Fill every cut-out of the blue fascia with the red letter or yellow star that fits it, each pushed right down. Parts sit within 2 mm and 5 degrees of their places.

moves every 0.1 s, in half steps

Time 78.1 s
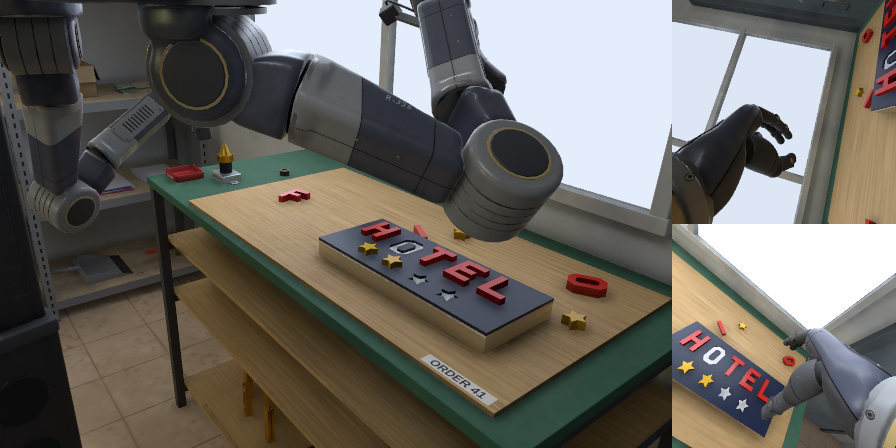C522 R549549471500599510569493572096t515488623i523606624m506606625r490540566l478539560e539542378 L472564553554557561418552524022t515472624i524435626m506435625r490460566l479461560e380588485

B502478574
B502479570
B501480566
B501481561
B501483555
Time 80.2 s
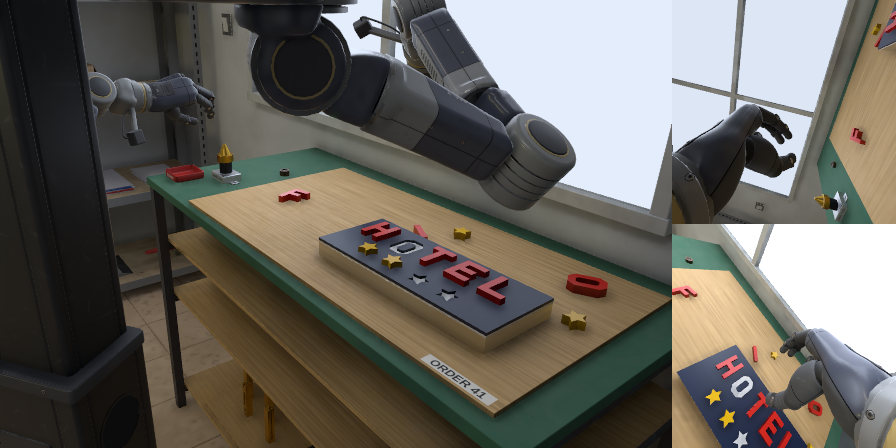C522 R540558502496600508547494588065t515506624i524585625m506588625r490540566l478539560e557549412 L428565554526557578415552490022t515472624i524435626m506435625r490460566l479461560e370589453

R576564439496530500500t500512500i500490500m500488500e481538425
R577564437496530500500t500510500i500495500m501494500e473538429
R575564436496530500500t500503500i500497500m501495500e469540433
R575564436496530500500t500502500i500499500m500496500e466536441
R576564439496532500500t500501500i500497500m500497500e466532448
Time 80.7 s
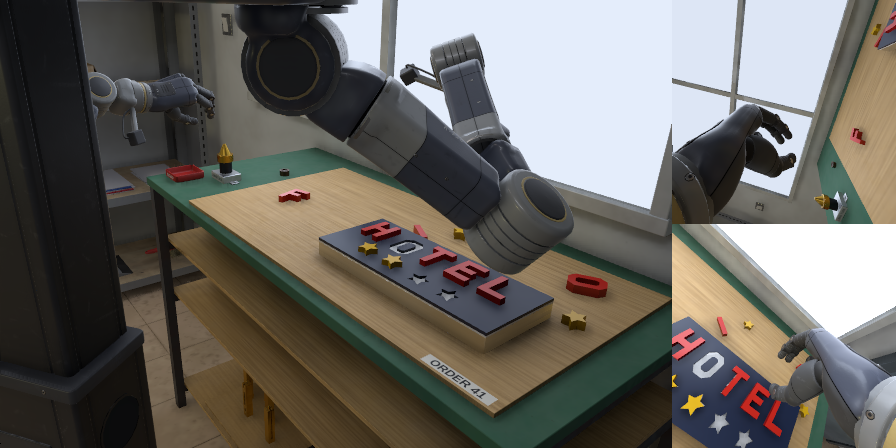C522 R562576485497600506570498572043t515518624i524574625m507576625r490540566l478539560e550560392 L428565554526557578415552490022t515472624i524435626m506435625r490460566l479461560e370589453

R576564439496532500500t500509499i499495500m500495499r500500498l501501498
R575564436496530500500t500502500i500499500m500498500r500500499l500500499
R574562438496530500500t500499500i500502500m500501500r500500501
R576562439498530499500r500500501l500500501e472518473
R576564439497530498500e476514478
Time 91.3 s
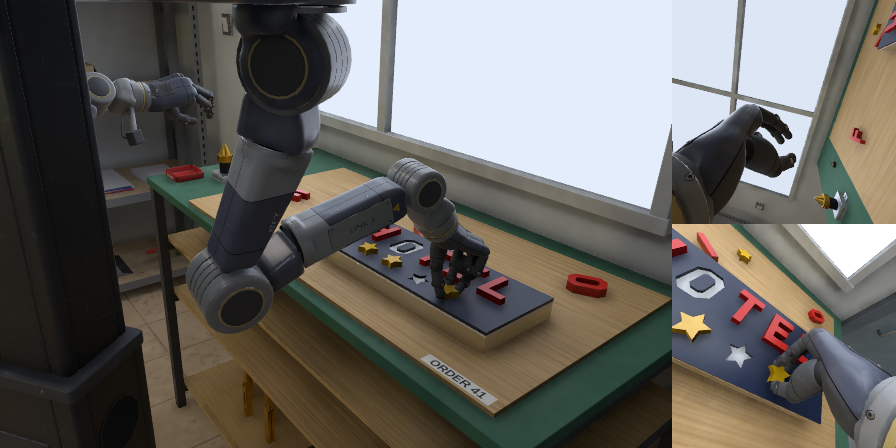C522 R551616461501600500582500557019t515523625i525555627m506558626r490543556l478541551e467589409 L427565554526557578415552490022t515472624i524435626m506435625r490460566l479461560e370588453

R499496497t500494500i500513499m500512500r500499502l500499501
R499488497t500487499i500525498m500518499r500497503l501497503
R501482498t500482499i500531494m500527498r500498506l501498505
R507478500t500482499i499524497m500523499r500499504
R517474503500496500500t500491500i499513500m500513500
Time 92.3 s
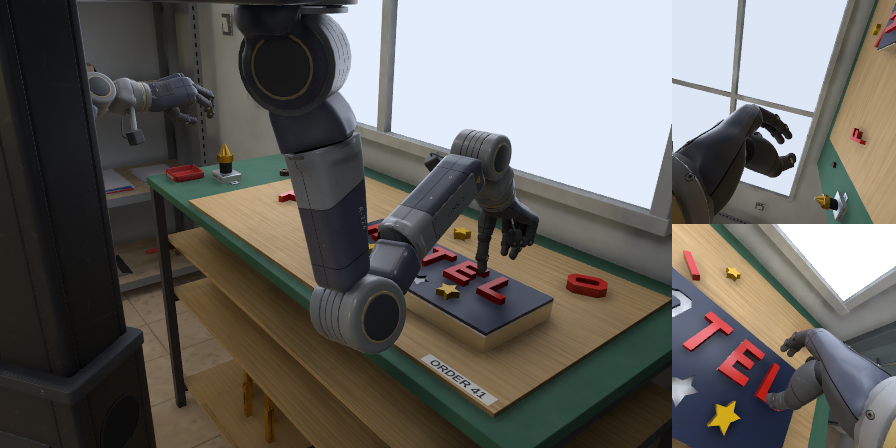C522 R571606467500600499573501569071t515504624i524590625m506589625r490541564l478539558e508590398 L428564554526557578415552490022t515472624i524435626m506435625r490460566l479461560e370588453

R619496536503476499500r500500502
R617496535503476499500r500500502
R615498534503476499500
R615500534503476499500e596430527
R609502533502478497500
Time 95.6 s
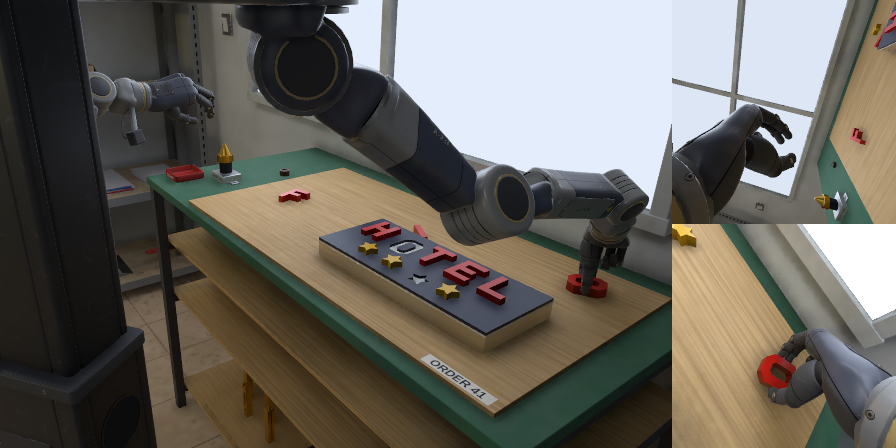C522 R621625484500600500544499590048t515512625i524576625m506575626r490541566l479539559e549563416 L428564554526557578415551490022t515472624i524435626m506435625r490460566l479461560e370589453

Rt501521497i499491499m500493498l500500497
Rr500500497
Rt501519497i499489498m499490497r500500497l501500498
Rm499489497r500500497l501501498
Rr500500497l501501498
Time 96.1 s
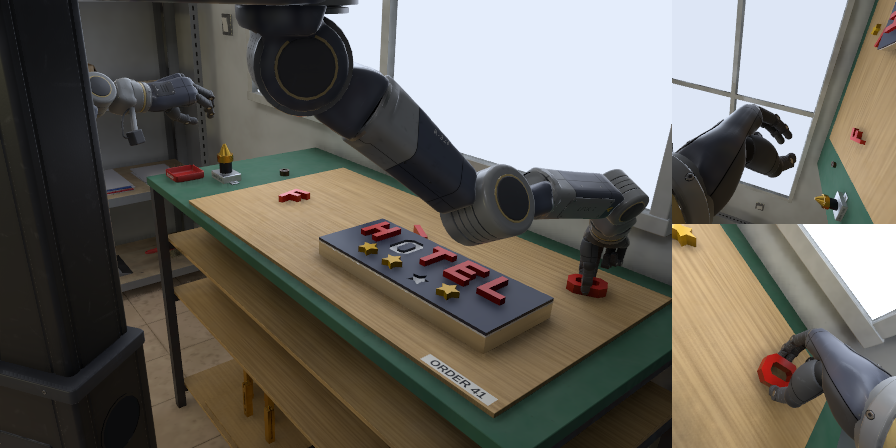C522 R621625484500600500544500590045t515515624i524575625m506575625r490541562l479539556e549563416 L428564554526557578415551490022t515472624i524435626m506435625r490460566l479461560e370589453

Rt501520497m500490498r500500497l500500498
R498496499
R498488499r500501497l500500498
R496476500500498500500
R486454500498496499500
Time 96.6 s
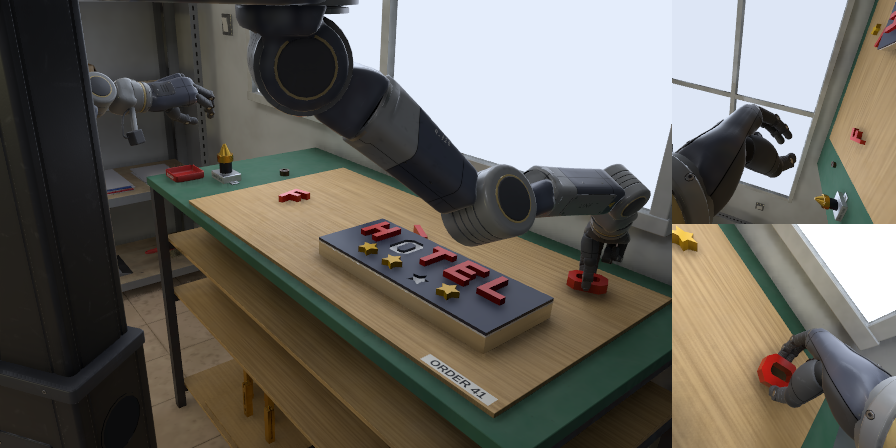C522 R621622484500600500543500590045t515515624i524575625m506575625r490541557l479540552e549563416 L428565554526557578415551490022t515472624i524435626m506435625r490460566l479461560e370589453

R472430506498490499500r499501499l500501499e503500473
R446420516500480500500
R420424523502470501500
R399448529500464500500r500501499l500501499
R388472532499460502500
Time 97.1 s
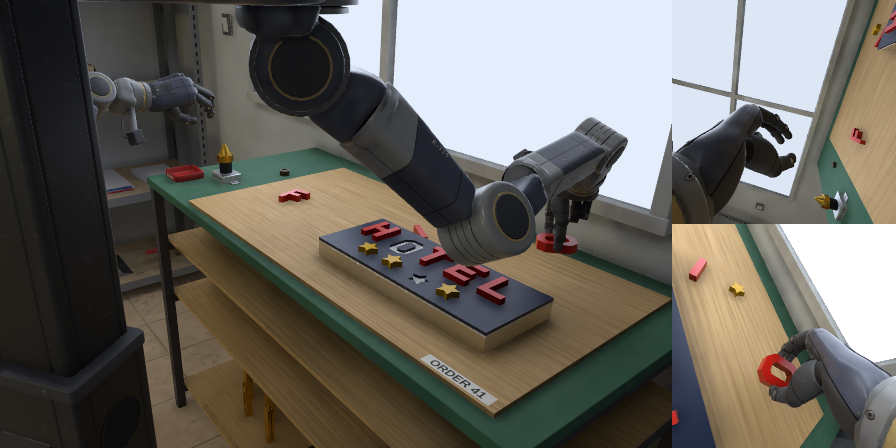C522 R602605490501600500520500598045t515515624i524575625m506575625r490542556l478541551e547566409 L428564554526557578415551490022t515472624i524435626m506435625r490460566l479461560e370589453

R384488534499456502500e483518497
R383496536499456502500e484516499
R384500534499456502500e484516507
R384500534501456503500e484516514
R384498534502456501500e485512517
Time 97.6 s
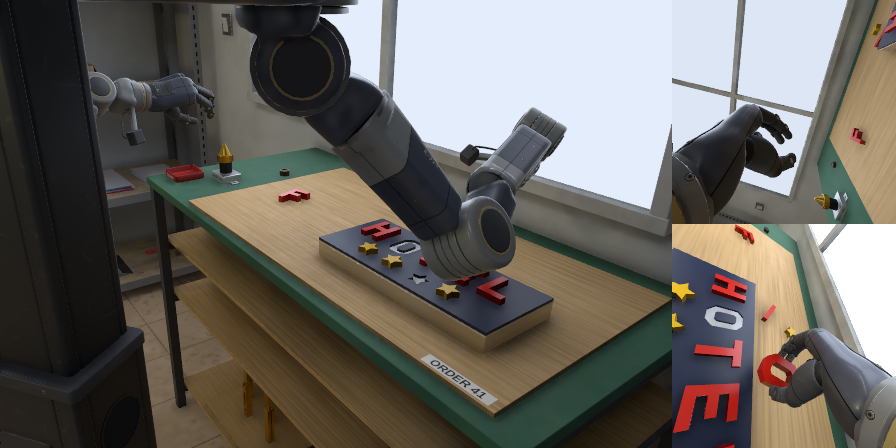C522 R571604499500600500479500598045t515515624i524575625m506575625r490543556l478542551e542571409 L428565554526557578415551490022t515472624i524435626m506435625r490460566l479461560e370589453

R384498534500458500500e488508519
R388498532499458502500e492504524
R394500530499460502500e495502527
R409500526500466500500
R426500520500472500500
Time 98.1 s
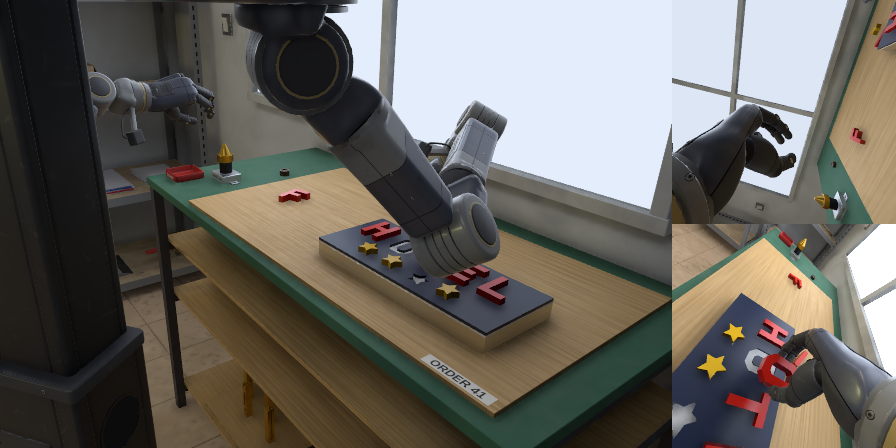C522 R543604507501600499446501584045t515515624i524575625m506575625r490543556l478542551e539573415 L428565554526558578415552490022t515472624i524435626m506435625r490460566l479461560e370588453

R449502513501482503500
R470508507501490503500
R487528501500494500500
R496544500500498500500
R498542499
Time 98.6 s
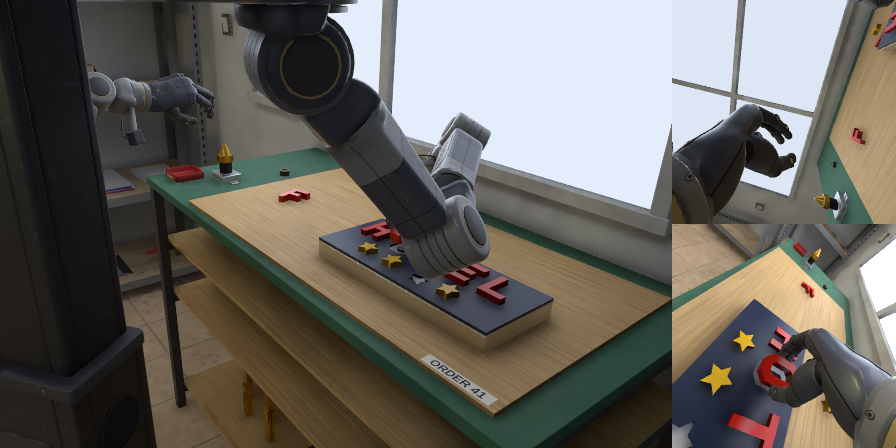C522 R537611509500600499440501580045t515515624i524575625m506575625r490543556l478542551e537574418 L428565554526557578415552490022t515472624i524435626m506435625r490460566l479461560e370588453

R499528497
R499512497
R499502497
hold
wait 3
R501498498
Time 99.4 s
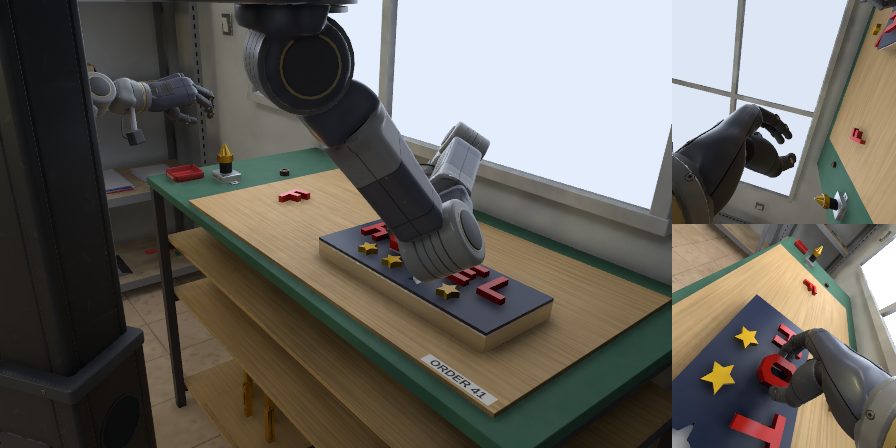C522 R537614509500600499440501580045t515515624i524575625m506575625r490543556l478542551e536576417 L428565554526557578415552490022t515472624i524435626m506435625r490460566l479461560e370588453

hold
hold
hold
R498500499503500499500
R498502499504502500500
R499506497
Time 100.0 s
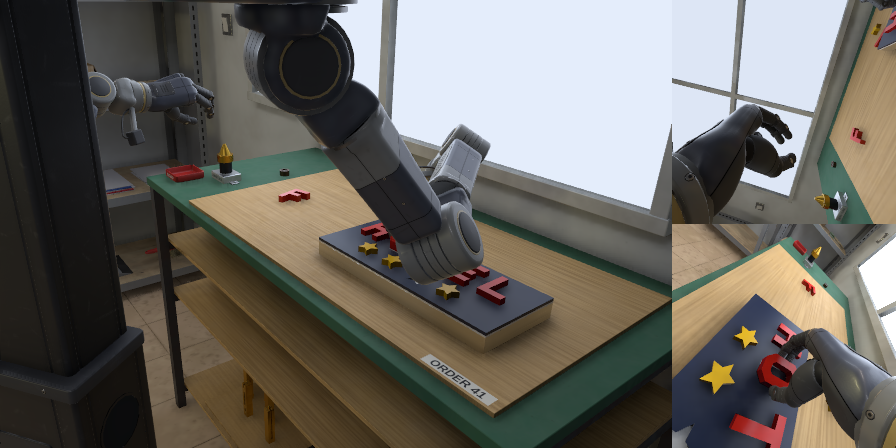C522 R538615509500600501441499580045t515515624i524575625m506575625r490543556l478542551e535576417 L428565554526557578415552490022t515472624i524435626m506435625r490460566l479461560e370588453

R499506497
hold
R498500499
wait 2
R498502499
R499508497
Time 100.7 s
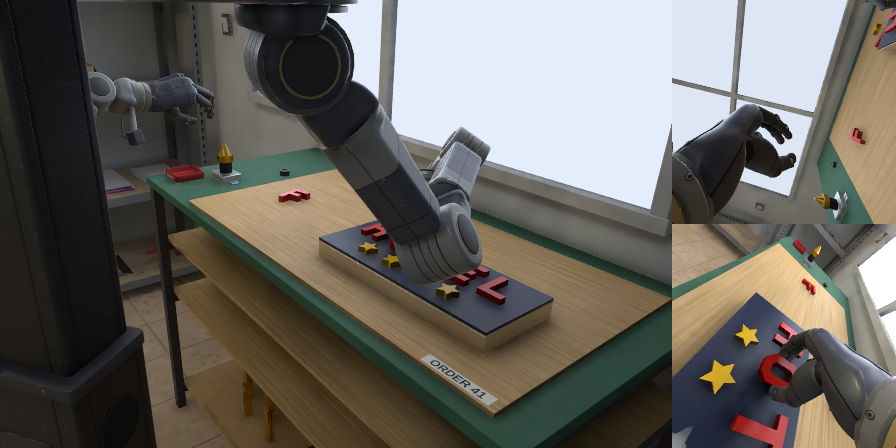C522 R538616509500600501441499581045t515515624i524575625m506575625r490543556l478542551e534577416 L428565554526557578415552490022t515472624i524435626m506435625r490460566l479461560e370588453

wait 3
Rt501515498i500493499m500492498
R498500499t500505500i500497500m500497500
Rt500499500i500501500m500501500
Rt500498500i500502500m500502500
R499498497t500497500i500504500m500504500
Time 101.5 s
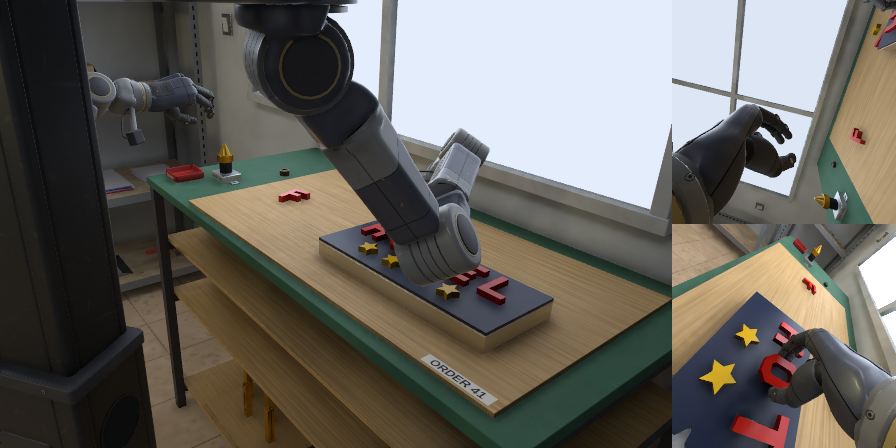C522 R537616509500600501441499581049t515513625i524576625m507577626r490543556l478542551e534577416 L428565554526557578415552490022t515472624i524435626m506435625r490460566l479461560e370588453

R499494497t500496500i500504500m500504500
R499488497i500505500m500505500r500500503l500498504
R501482498t501500500r500499504l500499503
R505476503501504498500t500501500r500498507l501498506e513490501
R511472512500512500500t500502500r500499504
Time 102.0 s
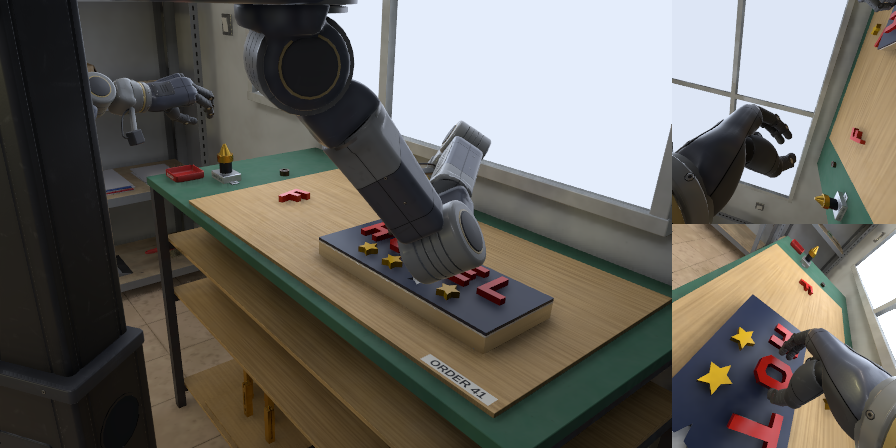C522 R539612509500600501443499582056t515510625i524582625m507582626r490541562l478539556e536576416 L427565554526557578415552490022t515472624i524435626m506435625r490460566l479461560e370589453

R531466529500528500500r500501503l500500503
R554460550500546500500r500500502l500500502
R575470568500564500500r500500502
R587486580500576500500
R592496583500580500500r500499501l501500501
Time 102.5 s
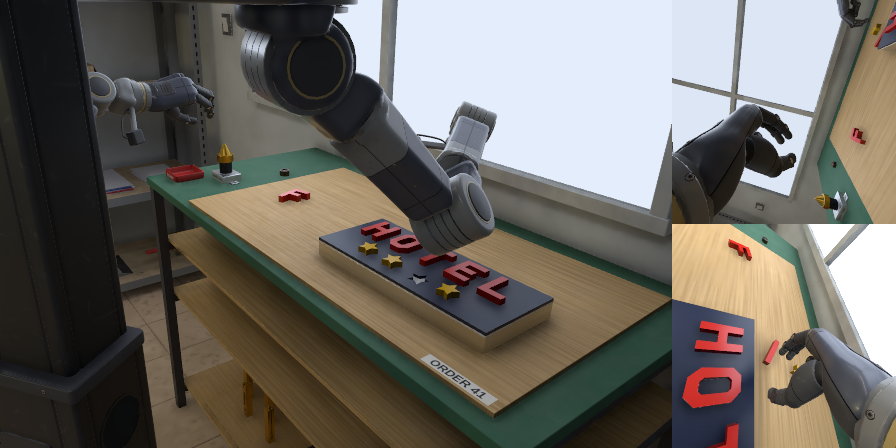C522 R557606526500600500493500600056t515511625i524582625m507582626r490541565l478539559e540570426 L428565554526557578415551490022t515472624i524435626m506435625r490460566l479461560e370589453

R590500582500576500500r500499501e511454573
R578512572501566498500e505454571
R562526555499554497500r500500501
R542548535499538497500
R525560520502524497500
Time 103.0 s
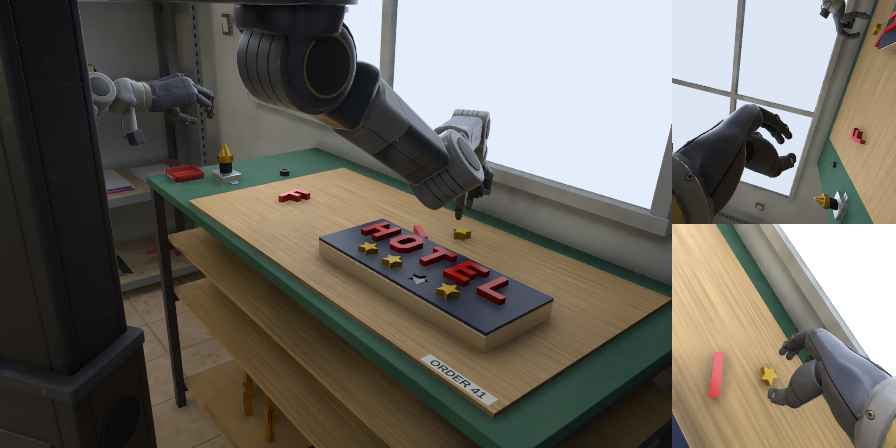C522 R573612542499600499540501592056t515511625i524582625m507582626r490540566l479539559e539559443 L428565554526557578415551490022t515472624i524435626m506435625r490460566l479461560e370589453

R512550507
R503530499501504498500
R498514499
hold
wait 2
R498500496t500505500i500495500m500494500
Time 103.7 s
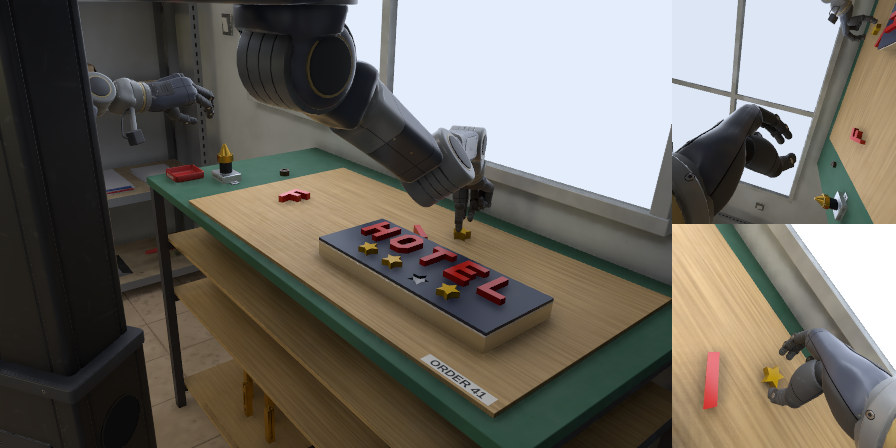C522 R575620544500600500545500589056t515511625i524582625m507582626r490540566l479539559e537559446 L428565554526557578415552490022t515472624i524435626m506435625r490460566l479461560e370589453

R498502496
R499502497t500505500i500495500m500494500
R499502497t500504500i500495500m500494500
Rt500504500i500495500m500494500
R498500496t500504500i500495500m500494500
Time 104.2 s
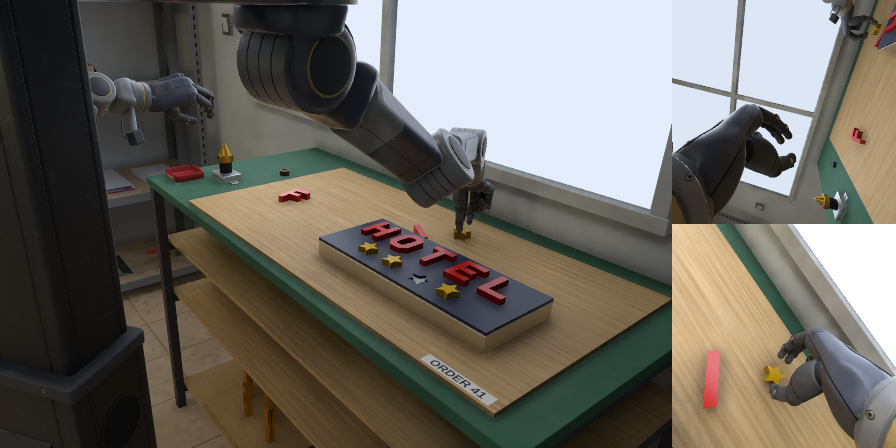C522 R575620543500600500545500589040t515518625i524574625m507572626r490540566l479539559e537560446 L428565554526557578415552490022t515472624i524435626m506435625r490460566l479461560e370589453

R498502496t500505500i500495500m500494500
R498506496t500505500i500495500m500494500
R497514498t500505500i500495500m500494500
R498518499t500505500i500495500m500494500
R498514499t500505500i500495500m500494500
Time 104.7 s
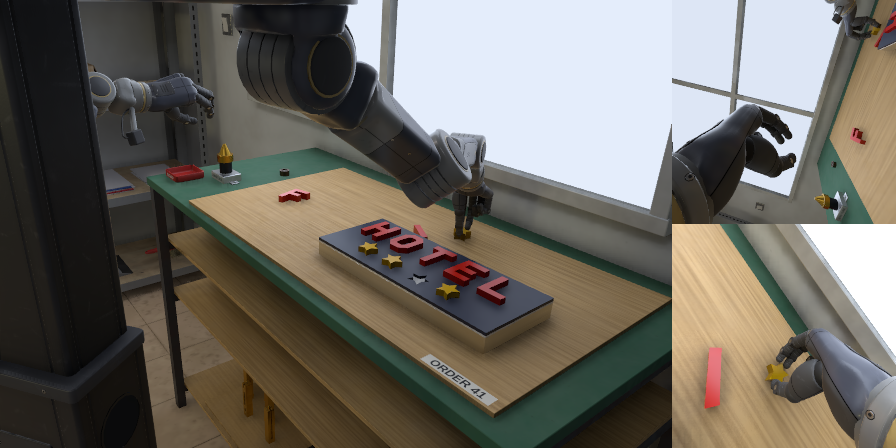C522 R575624543500600500545500589025t515525625i524566625m506563626r490540566l479539559e536560447 L428565554526557578415552490022t515472624i524435626m506435625r490460566l479461560e370589453

R498506499500498500500t500506500i500495500m500494500
Rt500501500i500494500m500494500
R498498496500500500500i499494499m500493499
Ri499493500m500497499
Ri499494500
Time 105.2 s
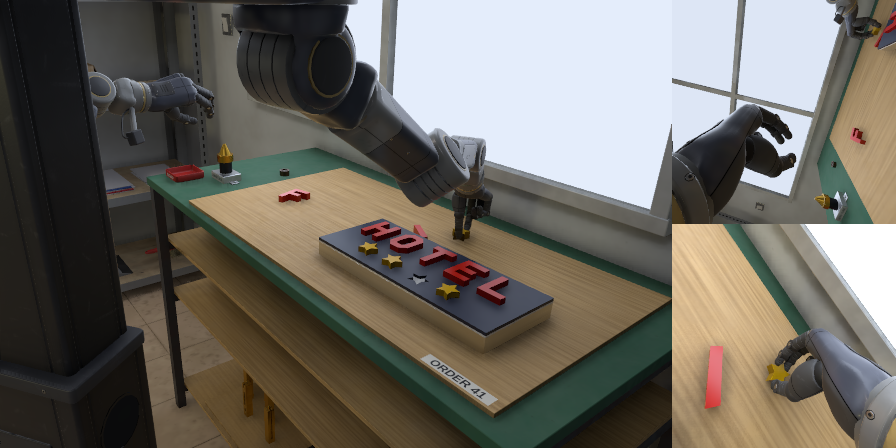C522 R574625543500600500544500590019t515524625i524560626m507557626r490540566l479539559e535560448 L428565554526557578415552490022t515472624i524435626m506435625r490460566l479461560e370589453

R499500497i500494500
Ri500491499
Rt501512498i499494498m500495498r500500499
Rt501519495i497492496m499492496r500500497l500500498
Rt502524493i496490495m499490495
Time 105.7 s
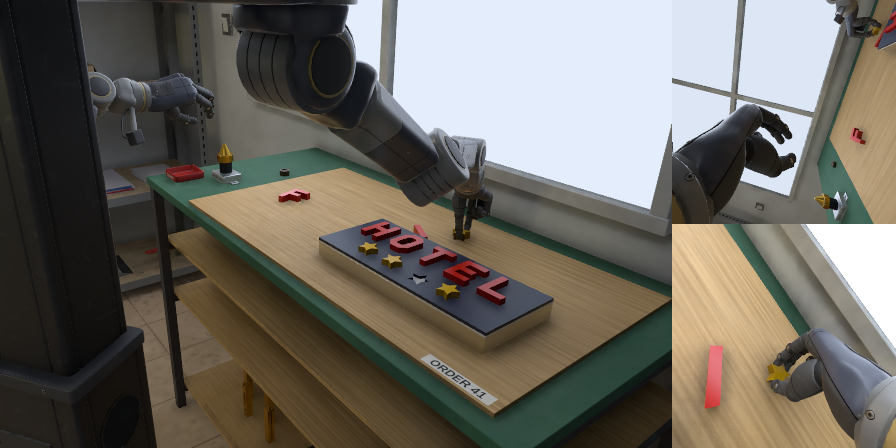C522 R575625543500600500544500590016t515525625i525556627m507556626r490540566l479539559e535560448 L427565554526557578415552490022t515472624i524435626m506435625r490460566l479461560e370589453

Rr500500497l501500497
Rr500500497
Rt501521494l501501498
R499496497r500500497l500500498
R499490497
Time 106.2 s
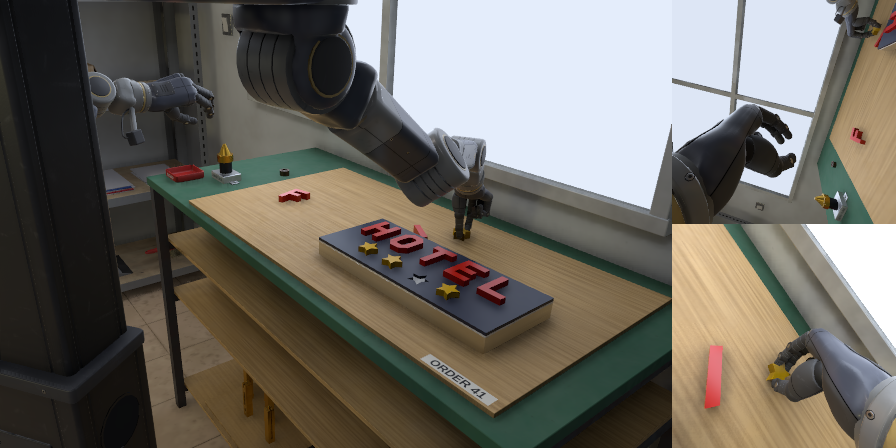C522 R575625543500600500544500590015t515527625i524557626m506556625r490540561l479540555e535560448 L427565554526557578415552490022t515472624i524435626m506435625r490460566l479461560e370589453

R498478496r500500497l500500498
R491452487500502500500
R485432474500504500500r500501498l500501498
R476426452500508500500
R467430432500512500500e514530433
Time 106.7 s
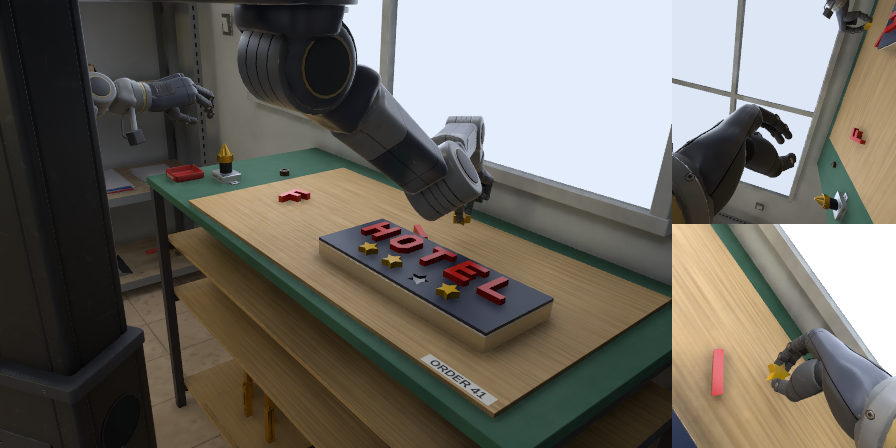C522 R573614540500600500546500589015t515527625i524557626m506556625r491541558l479540553e539564439 L428565554526557578415552490022t515472624i524435626m506435625r490460566l479461560e370589453

R457448414499516502500t501521494r499501499l500501499e502540426
R448472399499520502500e480554422
R443488391499520502500e463562420
R441496390497520501500t500521494i498489496m500490495r500501499l500501499e448560425
R442500389497520501500e433556430
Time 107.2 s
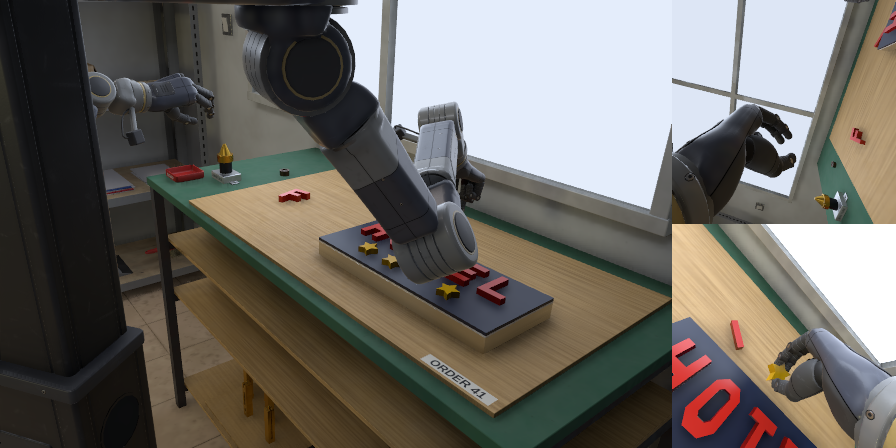C522 R559604511501600501562499579015t515527625i524557626m506557625r490542557l478542551e532579417 L428565554526557578415552490022t515472624i524435626m506435625r490460566l479461560e370589453

R442502389499520502500e417554432
R443502391499520502500e401550440
R444502394497520501500e379544453
R449502407497518501500e368532470
R458502424497514501500e365520489
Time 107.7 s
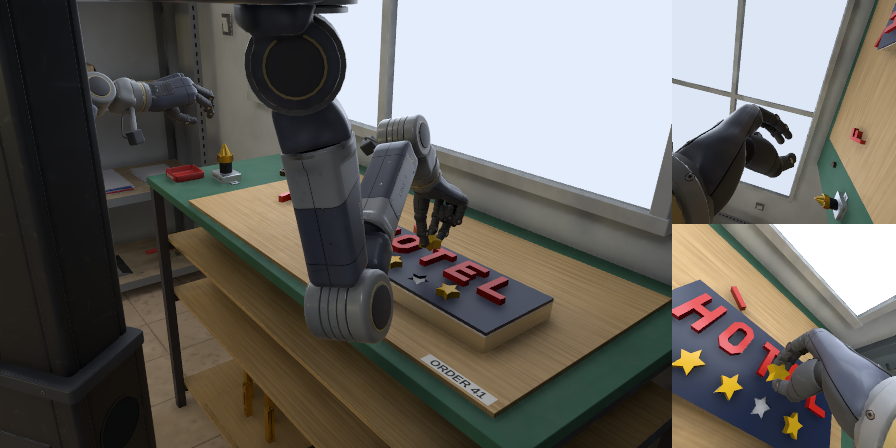C522 R545604483500600501576499565015t514527625i525556626m507557626r490542556l478542551e502591401 L427564554526557578415552490022t515472624i524435626m506435625r490460566l479461560e370588453

R468504445497510501500e386508505
R480508464497506501500
R491524480t502520494i497491496r500501500
R496544491t501515496i498493497m499491496
R499546494
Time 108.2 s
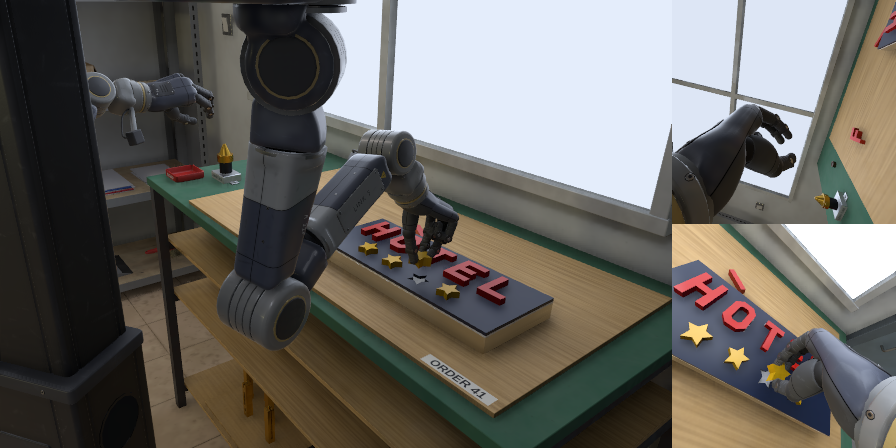C522 R540609475500600500579500561015t514527625i524557626m507557626r490543556l478542551e477591403 L427565554526558578415552490022t515472624i524435626m506435625r490460566l479461560e370588453

R499534497t501515496e461492509
R498518499i498493498e479496508
Re492500502
hold
hold
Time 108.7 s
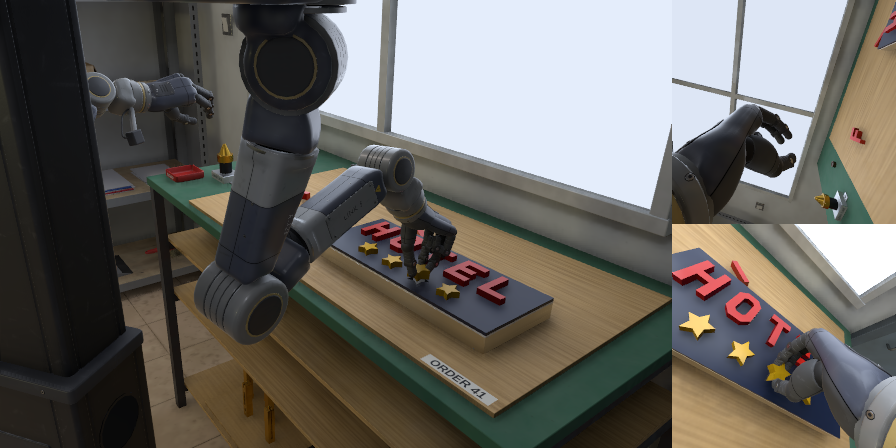C522 R540614475500600500579500561015t514527625i525557626m506557626r490543556l478542551e471590404 L427565554526557578415552490022t515472624i524435626m506435625r490460566l479461560e370588453

R499500497
hold
R501500498500504500500
R503500499501510498500
R501502498501510498500
R499504497500504500500
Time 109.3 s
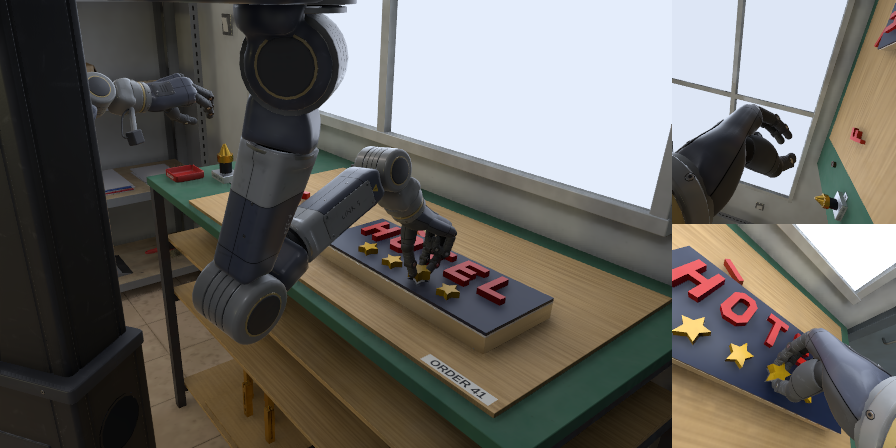C522 R541614475501600500582499557015t514527625i525557626m506557626r490543556l478542551e471590404 L427565554526557578415552490022t515472624i524435626m506435625r490460566l479461560e370588453

R499506497
R501508498
R499506497
R499502497
hold
hold
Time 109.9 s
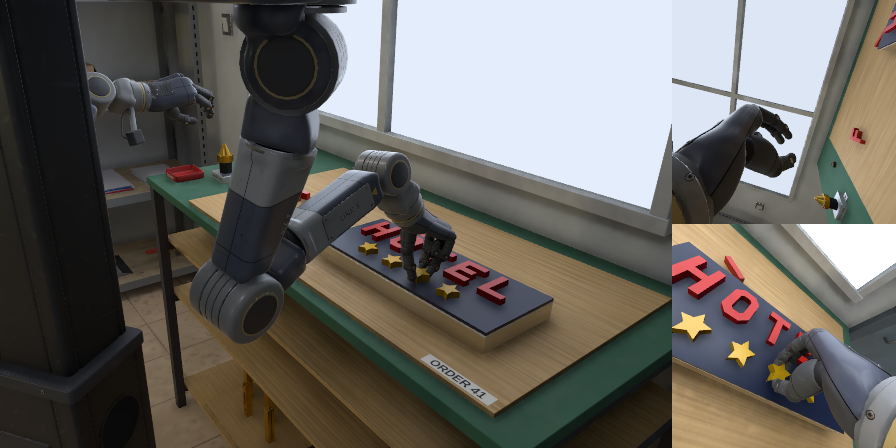C522 R541616475501600500582500557015t514527625i525557626m506557626r490543556l478542551e470590404 L427565554526557578415552490022t515472624i524435626m506435625r490460566l479461560e370588453

R501504498
R501508498
hold
Rt502517496m499490496
Rt502519495i498492497m499489495
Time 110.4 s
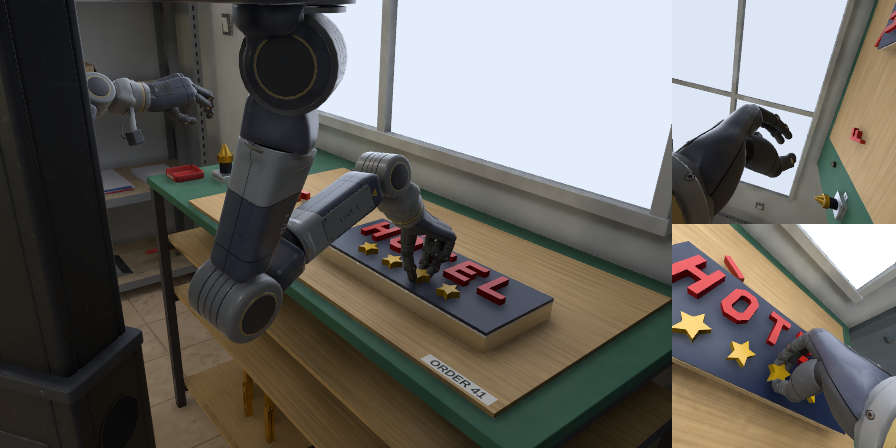C522 R541616475501600500582499557015t514526625i524556626m506557626r490543556l478542551e470590404 L427565554526557578415552490022t515472624i524435626m506435625r490460566l479461560e370588453

Rt502521494m499489494
Rt502516496i498493498m500491496
Rt501505499i499498499m500497499
R499502497t500499500i500501500m500501500
Rt500498500i500503500m500502500
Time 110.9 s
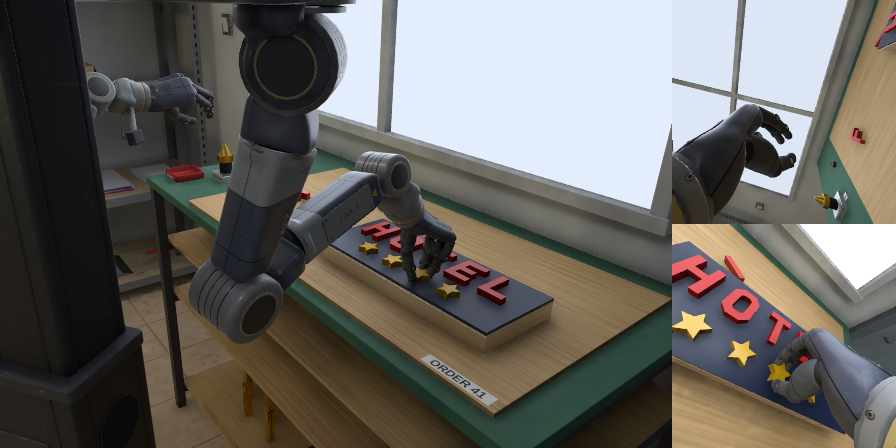C522 R541616475501600500582499557017t514525625i524557626m505557626r490543556l478542551e470590404 L427565554526557578415552490022t515472624i524435626m506435625r490460566l479461560e370588453

Rt500497500i500504500m500504500
R499500497t500496500i500505500m500504500
R499496497t500489499i501514499m500516499r500498503l501498502
R499488497t501480499i501524498m501523499r500499503l500499503
R501482498t501478500i499528499m501526500r500498506l500499504
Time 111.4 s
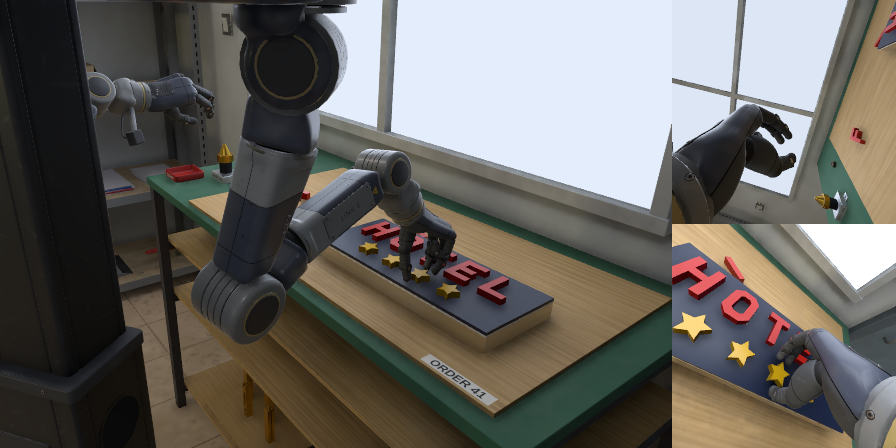C522 R541615475501600500582500557052t515510624i525577625m506578625r490542559l478541553e470590404 L427565554526557578415552490022t515472624i524435626m506435625r490460566l479461560e370588453

R503482499501500498500t501479500i499525500m501523500l500499503
R510478499503500495500t500490500i499514501l501497504
R523458505511500486500t500498500r500500502l501498503
R537438509520500479500r500500502l501500504
R553426509525500471500r500500502l500500502
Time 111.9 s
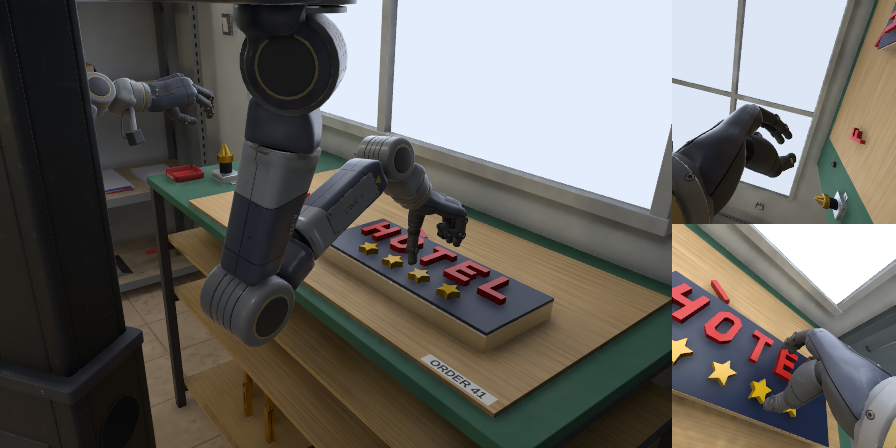C522 R547603477513599510581484556084t515497625i524596626m506596625r490541564l479539559e473591404 L427565554526557578415552490022t515472624i524435626m506435625r490460566l479461560e370588453

R564422511531500465500t500501500r500500502l500500501
R566420515533500462500l500500501
R568422516533500462500
R569422515533500462500
R569424515533500462500
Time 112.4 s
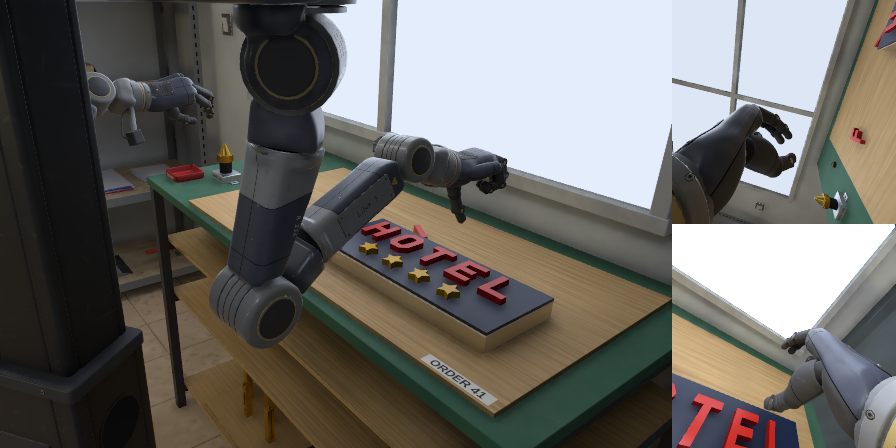C522 R567581483544581538568442545083t515498625i524596626m506596625r490541565l479539560e476591404 L427565554526557578415552490022t515472624i524435626m506435625r490460566l479461560e370588453

R563424513531500465500
R556428512528500470500
R544444509522500476500
R529464506516500482500
R517482503509500489500
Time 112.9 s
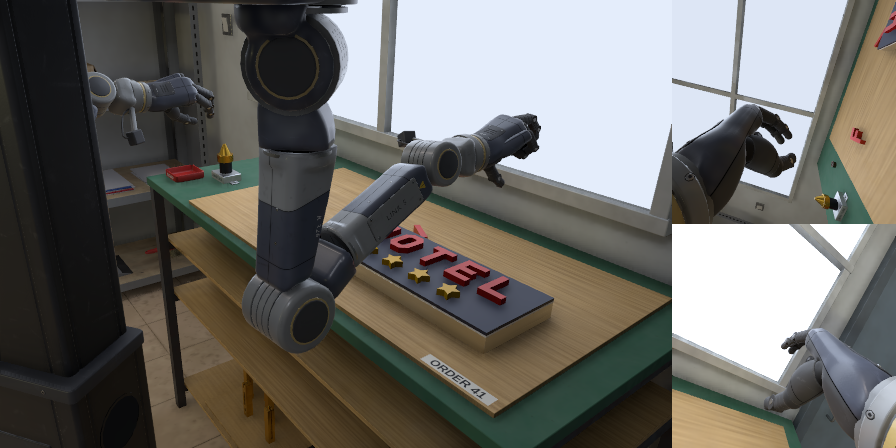C522 R580566487560560553552420531083t515498625i524596626m506596625r490541566l479539560e486593403 L428565554526557578415552490022t515472624i524435626m506435625r490460566l479461560e370588453

R507494500505500496500
hold
R499500497501500498500
hold
hold
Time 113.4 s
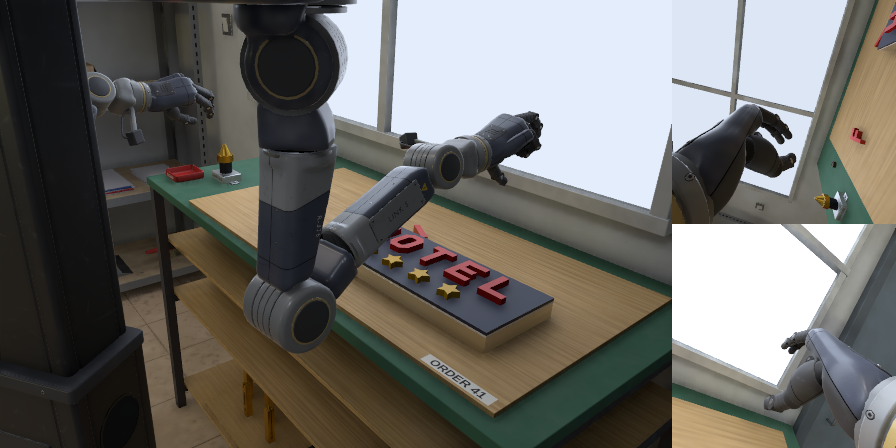C522 R580565487561558554551419529083t515498625i524596626m506596625r490541566l479539560e487593403 L427565554526557578415552490022t515472624i524435626m506435625r490460566l479461560e370588453

hold
hold
hold
hold
hold
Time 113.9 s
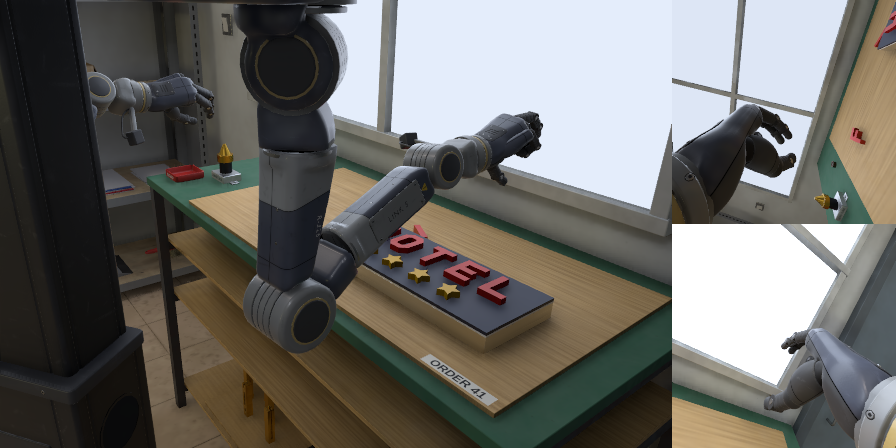C522 R580565487561558554551419529083t515498625i524596626m506596625r490541566l479539560e486593403 L427565554526557578415552490022t515472624i524435626m506435625r490460566l479461560e370588453

hold
hold
hold
hold
hold
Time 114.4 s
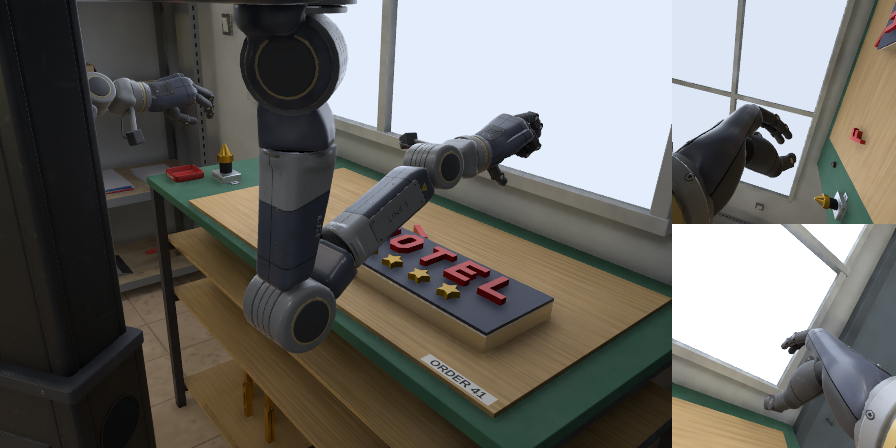C522 R580565487561558554551419529083t515498625i524596626m506596625r490541566l479539560e486593403 L427565554526557578415552490022t515472624i524435626m506435625r490460566l479461560e370588453

done
